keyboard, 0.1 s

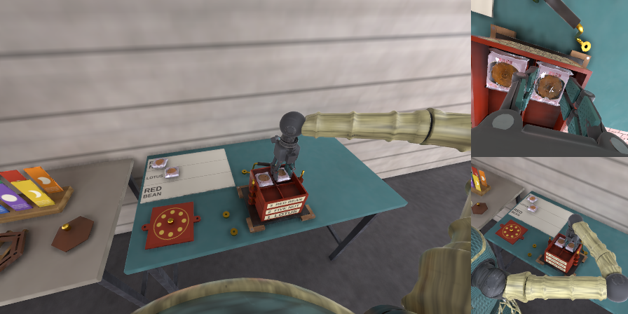R 194 548 526, 0 100 0, 97 0 23, 51. Base. Head -10 41. Camera 693, 0 66 75, 100 0 0

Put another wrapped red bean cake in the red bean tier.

> f2 z10
